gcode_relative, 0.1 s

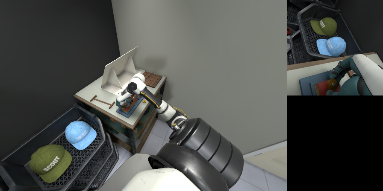R 440 -280 66, 1 -1 -100, 53 85 0, 22, tips 15 29 125, 24 65 126, 7 66 125, -10 40 66, -21 40 59. Base. Head -46 45. Camera 63 -72 603, 48 -50 -72, -72 -70 1

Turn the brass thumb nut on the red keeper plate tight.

G91 G1 X0.0 Y0.0 Z0.0 A0.0 B0.0 C0.0 S4.2
M100 (thumb) -0.5 0.9 0.0
M100 (index) 0.1 2.8 -0.8
M100 (middle) 0.0 -1.6 -0.7
